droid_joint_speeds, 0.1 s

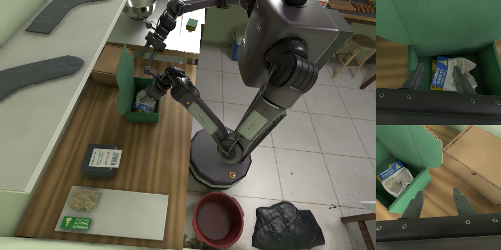R joints 29 61 -40 104 -45 -12 65, 561 -210 138, 53 46 -71, 64 -77 -1, 55. L joints 18 24 -42 111 -17 -74 57, 536 45 132, 65 -9 -76, -15 -99 -1, 55. Torso joints 798. Base. Camera 395 626 824, -8 -53 -85, -100 -1 10

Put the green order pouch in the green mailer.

[-0.01, 0.01, 0.00, 0.00, 0.00, 0.00, 0.00, 0.50, -0.45, 0.51, 0.48, 0.39, 0.08, 0.30, 0.06, 0.50, 0.000, 0.000, 0.000, 0.00]
